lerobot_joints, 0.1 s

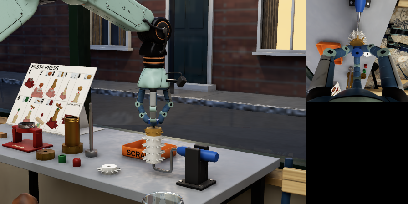R joints 22 36 69 5 65 -169, 550 -222 161, 1 1 -100, -82 57 -1, 24, tips 0 -19 146, 18 10 146, -17 10 146. Torso joints 223. Base. Camera -563 -803 403, 88 46 -15, 46 -89 0
{"j1.pos": 22.0, "j2.pos": 36.3, "j3.pos": 69.0, "j4.pos": 4.7, "j5.pos": 65.1, "j6.pos": -168.6, "grip.pos": 17, "thumb_x.pos": 0.0, "thumb_y.pos": -19.5, "thumb_z.pos": 146.2, "index_x.pos": 17.7, "index_y.pos": 9.7, "index_z.pos": 145.8, "middle_x.pos": -17.1, "middle_y.pos": 9.7, "middle_z.pos": 145.7, "t1.pos": 222.7, "forward.pos": 0.0, "left.pos": 0.0, "turn_left.pos": 0.0}

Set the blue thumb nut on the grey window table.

{"j1.pos": 22.0, "j2.pos": 36.2, "j3.pos": 69.0, "j4.pos": 4.7, "j5.pos": 65.0, "j6.pos": -168.4, "grip.pos": 6, "thumb_x.pos": 0.0, "thumb_y.pos": -6.8, "thumb_z.pos": 140.5, "index_x.pos": 3.4, "index_y.pos": 1.2, "index_z.pos": 137.9, "middle_x.pos": -2.3, "middle_y.pos": 1.2, "middle_z.pos": 137.8, "t1.pos": 222.7, "forward.pos": 0.0, "left.pos": 0.0, "turn_left.pos": 0.0}
